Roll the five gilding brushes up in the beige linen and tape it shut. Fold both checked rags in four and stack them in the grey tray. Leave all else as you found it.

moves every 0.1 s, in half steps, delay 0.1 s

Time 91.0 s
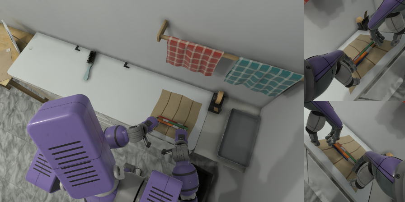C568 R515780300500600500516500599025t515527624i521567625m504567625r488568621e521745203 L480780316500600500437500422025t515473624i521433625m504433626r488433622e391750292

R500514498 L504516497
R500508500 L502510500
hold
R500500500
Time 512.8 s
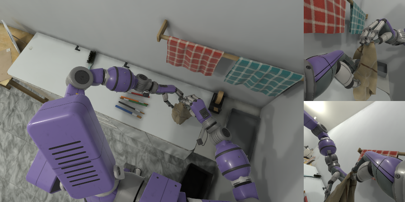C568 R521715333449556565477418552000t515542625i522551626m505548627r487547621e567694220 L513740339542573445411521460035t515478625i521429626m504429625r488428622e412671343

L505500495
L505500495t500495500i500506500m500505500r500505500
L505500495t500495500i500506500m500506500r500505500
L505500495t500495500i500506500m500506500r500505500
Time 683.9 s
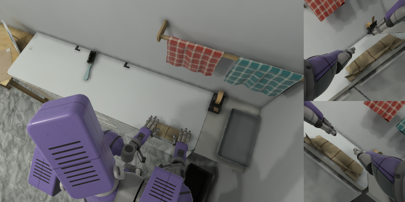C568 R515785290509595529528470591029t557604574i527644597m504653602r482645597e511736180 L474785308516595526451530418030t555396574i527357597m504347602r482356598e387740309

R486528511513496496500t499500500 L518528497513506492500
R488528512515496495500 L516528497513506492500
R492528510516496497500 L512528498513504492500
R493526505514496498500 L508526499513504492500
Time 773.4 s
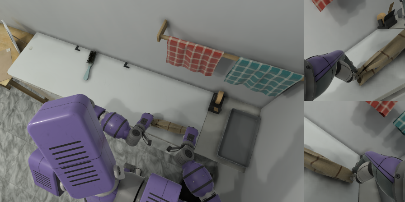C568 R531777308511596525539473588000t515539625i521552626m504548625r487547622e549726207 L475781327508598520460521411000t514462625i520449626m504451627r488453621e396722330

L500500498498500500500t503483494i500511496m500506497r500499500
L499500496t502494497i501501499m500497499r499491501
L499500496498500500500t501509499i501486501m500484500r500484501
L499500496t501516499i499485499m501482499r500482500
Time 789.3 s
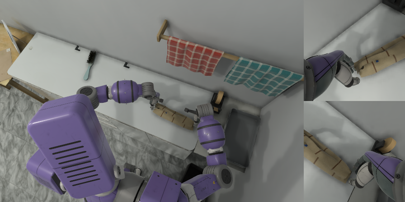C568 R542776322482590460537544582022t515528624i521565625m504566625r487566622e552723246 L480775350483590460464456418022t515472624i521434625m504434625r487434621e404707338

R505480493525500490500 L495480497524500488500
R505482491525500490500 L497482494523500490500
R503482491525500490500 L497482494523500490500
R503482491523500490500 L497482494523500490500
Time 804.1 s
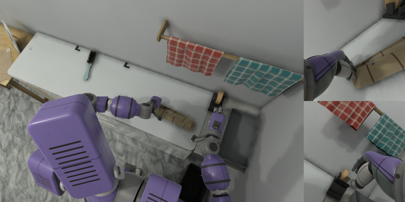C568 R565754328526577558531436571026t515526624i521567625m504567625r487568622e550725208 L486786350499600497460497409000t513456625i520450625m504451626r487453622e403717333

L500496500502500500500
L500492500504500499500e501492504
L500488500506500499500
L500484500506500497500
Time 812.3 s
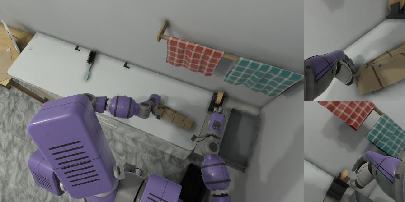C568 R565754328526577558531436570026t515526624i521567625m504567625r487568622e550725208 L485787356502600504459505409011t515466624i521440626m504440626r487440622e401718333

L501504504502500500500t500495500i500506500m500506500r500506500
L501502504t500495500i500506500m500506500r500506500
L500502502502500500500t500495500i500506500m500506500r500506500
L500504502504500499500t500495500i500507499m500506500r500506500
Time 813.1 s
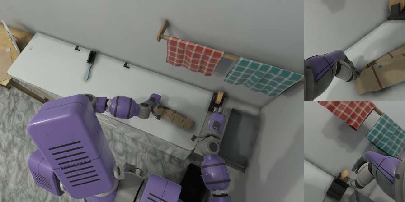C568 R565754328526577558531436571026t515526624i521567625m504567625r487568622e550725208 L486787356503600507459507409000t515462626i522449626m504451626r487453621e402718333

Li498510496
hold
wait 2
L498498502
L498496502
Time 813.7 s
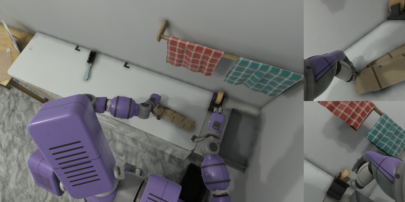C568 R565754328526577558531436570026t515526624i521567625m504567625r487568622e550725208 L486787356503600507459507409000t514462626i520450625m503452625r487453621e401718333

L498490502
L498484502
L500482502502500498500
L500482502
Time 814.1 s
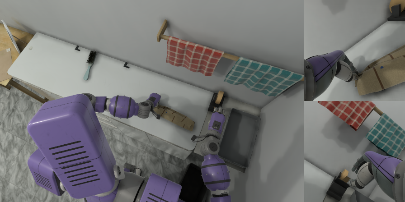C568 R565754328526577558531436570026t515526624i521567625m504567625r487568622e550725208 L485785357503600507459507409000t514462625i520450625m503452625r487453621e401717333

L498482498504500497500
L497482496
L499488496502500500500
L500490498502500500500
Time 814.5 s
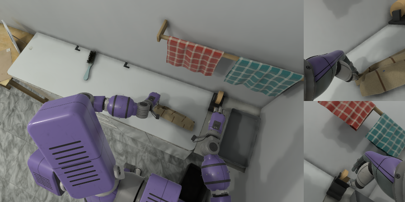C568 R565754328526577558531436570026t515526624i521567625m504567625r487568622e550725208 L485781356504600509460510409000t514462625i520450625m503452625r487453621e399716334

hold
hold
hold
hold
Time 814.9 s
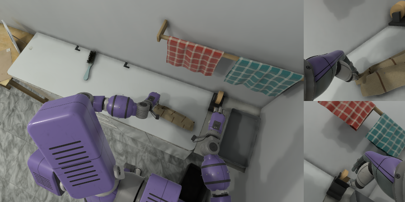C568 R565754328526577558531436571026t515526624i521567625m504567625r487568622e550725208 L485780356505599510460511409000t514462625i520450625m503452625r487453621e399716334

hold
hold
L503500504498500500500
L503500508496500503500
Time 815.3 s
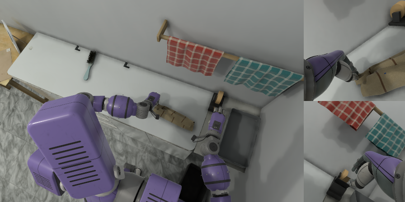C568 R565754328526577558531436571026t515526624i521567625m504567625r487568622e550725208 L485780356505599510460511409000t514462625i520450625m503452625r487453621e399716334

L504500511494500503500
L506502513490500504500
L508502513489500506500
L506498513487500506500
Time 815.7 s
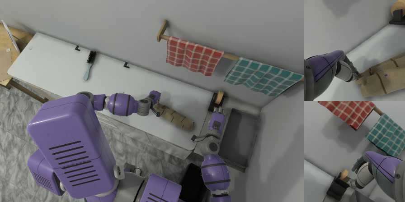C568 R565754328526577558531436571026t515526624i521567625m504567625r487568622e550725208 L486780359502600504459504409000t514462625i520450625m503452625r487453621e402714335

L506494513485498507500
L506492511485500507500e520480509
L505490505487500506500e516480509
L502488502490500504500
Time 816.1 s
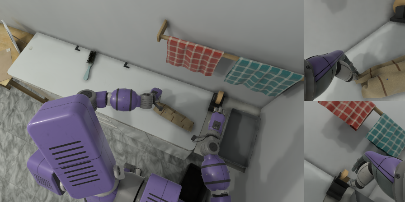C568 R565754328526577558531436570026t515526624i521567625m504567625r487568622e550724208 L487779361497600493460492409000t514462625i520450625m503452625r487453621e405711336

L497490496492500503500
L497488494
L497492494498500502500
L497494496498500502500
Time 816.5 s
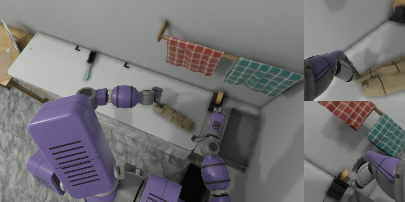C568 R565754328526577558531436571026t515526624i521567625m504567625r487568622e550725208 L487777360495599488460487409000t514462625i520450625m503452625r487453621e405709337

L500496498498500500500
L500500498
hold
hold
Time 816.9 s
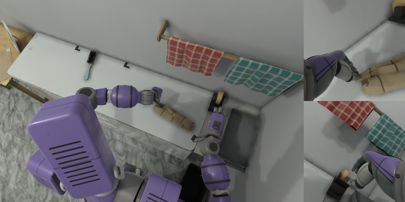C568 R565754328526577558531436571026t515526624i521567625m504567625r487568622e550725208 L487776359494599487460486409000t514461625i520450625m503452625r487453621e405709337

L498498498
L497498494498500500500
L495496493496500501500
L494498489
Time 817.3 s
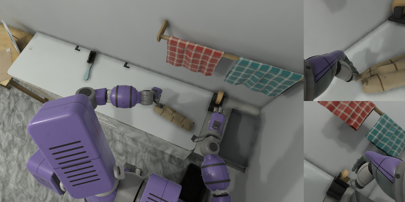C568 R565754328526577558531436571026t515526624i521567625m504567625r487568622e550725208 L486776358494599486460485410000t514461625i520450625m503452625r487453621e404709337

L494498489496500503500
L494500487
L494500487498500500500
L492504487
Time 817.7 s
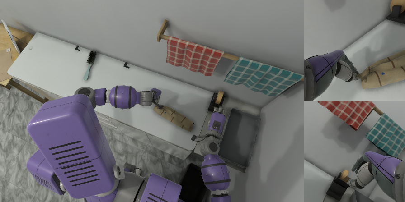C568 R565754328526577558531436571026t515526624i521567625m504567625r487568622e550725208 L485775356493599484460483410000t514461625i520450625m503452625r487453621e404709337

L494504489
L494506487
L494506489
L494506489502500500500
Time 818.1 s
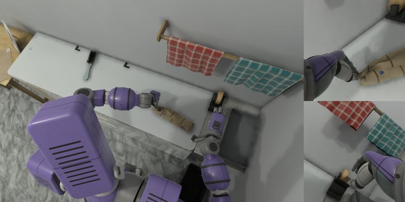C568 R565754328526577558531436571026t515526624i521567625m504567625r487568622e550725208 L483777353493598484460483410000t514461625i520450625m503452625r487453621e402710337

L494508487504502497500
L496510489506500497500
L496510489506500497500
L496510490506500497500
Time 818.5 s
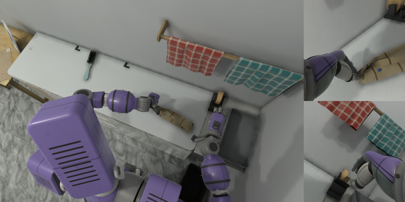C568 R565754328526577558531436571026t515526624i521567625m504567625r487568622e550725208 L482778350495599488460487409000t514461625i520450625m503452625r487453621e400712336

L497510492
L497508494502500500500
L498504498502500500500
hold
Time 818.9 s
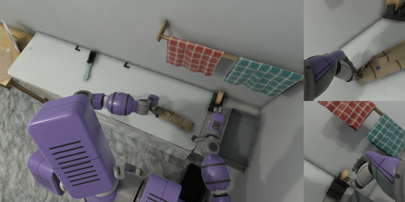C568 R565754328526577558531436571026t515526624i521567625m504567625r487568622e550725208 L481780349496599490460489409000t514461625i520450625m503452625r487453621e399713335

L500500500
hold
hold
R500504502
R503508506
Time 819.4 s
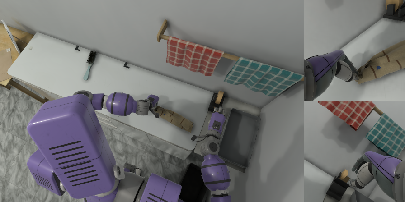C568 R565754328526577558531436571026t515526624i521567625m504567625r487568622e550725208 L481780349496599490460489409000t514461625i520450625m503452625r487453621e399714335

R504512510
R504514511502500500500
R504516513
R506516513
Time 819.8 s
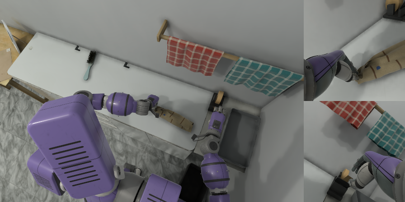C568 R566757330526577559531436570026t515526624i521567625m504567625r487568622e548728210 L481780349496599490460489409000t514461625i520450625m503452625r487453621e399714335

R506516513
R506516513500502500500
R506512509
R503508506
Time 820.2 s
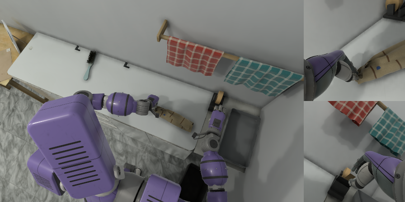C568 R567760333526577559532436570026t515526624i521567625m504567625r487568622e547730213 L481780349496599490460489409000t514461625i520450625m503452625r487453621e399714335

R501504504
hold
hold
hold
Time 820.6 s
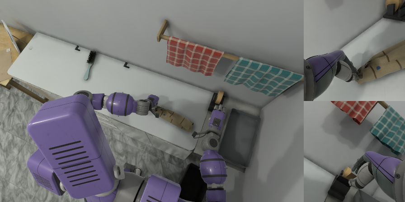C568 R567761334526576559531436570026t515526624i521567625m504567625r487568622e546731214 L481780349496599490460489409000t514461625i520450626m503452625r487453621e399714335

hold
Rt500505500i500496500m500495500r500495500
hold
Rt500505500i500496500m500495500r500495500
Rt500504500i500496500m500495500r500495500
Rt500504500i500496500m500495500r500495500
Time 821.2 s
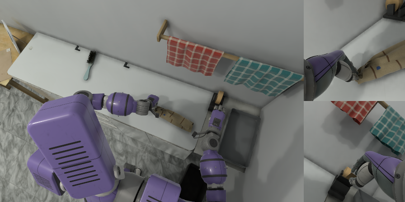C568 R567761334526576559531436570016t515532624i521563625m504562625r487563622e546731214 L481780349496599490460489409000t514461625i520450626m503452625r487453621e399714335

Rt500504500i500496500m500495500r500494500
Rt500504500i500495500m500495500r500494500
Rt500504500i500495500m500495500r500494500
Rt500504500i500495500m500495500r500495500
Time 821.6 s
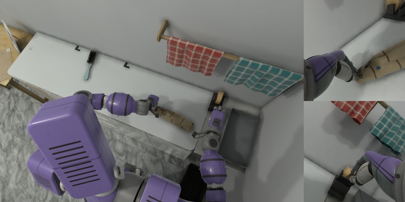C568 R567761334526576559531436570004t515537624i521557625m504555625r487554622e546731214 L481780349496599490460489409000t514461625i520450626m503452625r487453621e399714335

Rt500504500i500495500m500495500
Rt500504500i500495500m500497500
Rt500501500i500499500m500499500
Rt500506498i500496498m500498499
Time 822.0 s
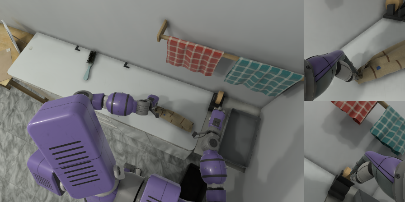C568 R567761334526576559531436570000t515540625i521552626m504551625r487551622e546731214 L481780349496599490460489409000t514461625i520450626m503452625r487453621e399714335

Rt501511496i499493497m500497498
Rt501515495i499491497m500496498
Rt501505499i499496499m500499500
Rt501502499i500497499
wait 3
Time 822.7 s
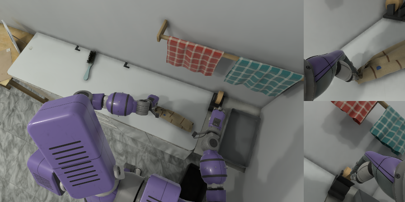C568 R567761334526576559531436570000t515542624i521552625m504549625r487551622e546731214 L481780349496599490460489409000t514461625i520450626m503452625r487453621e399714335

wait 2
R499496496
R499492494
R497492494t500503499
R497490492t501509497i499494498m501497499r500495500
R496488490t502515495i499491497m501496498
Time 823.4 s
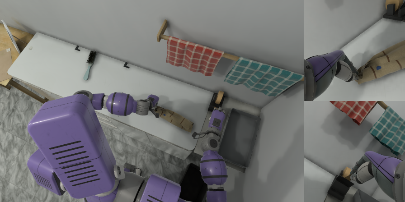C568 R567760333526577559532436570000t515541624i521552626m504550625r487551622e547730213 L481780349496599490460489409000t514461625i520450626m503452625r487453621e399714335

R497488492
R497490494
hold
R500502500
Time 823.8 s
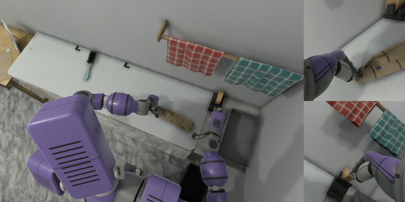C568 R566758332527576559531435570000t515546623i521552626m505548625r487547622e547729211 L481780349496599490460489409000t514461625i520450626m503452625r487453621e399714335

Ri499491496
hold
hold
hold
Rr500501500
